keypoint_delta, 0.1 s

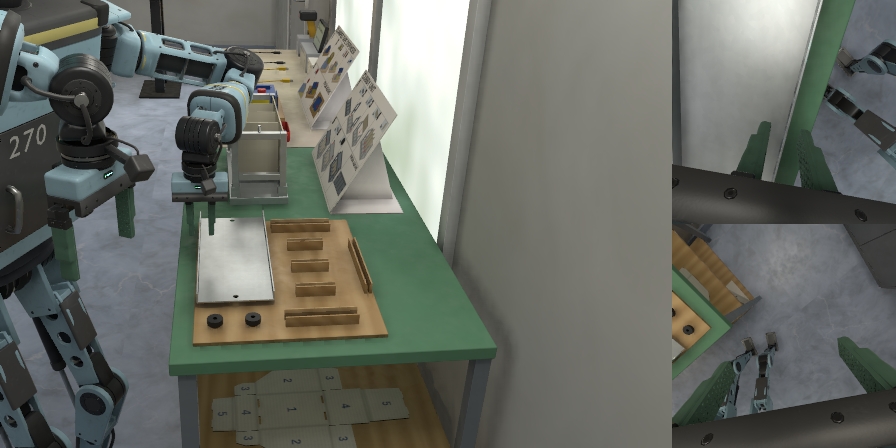R -279 445 781, 0 100 0, -31 0 -95, 110. L -246 683 1301, 0 100 0, -99 0 -15, 29. Base. Camera 772, 2 45 89, 100 -5 0

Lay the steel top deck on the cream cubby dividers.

R500500500 L494529499501501500501501500 B500500500
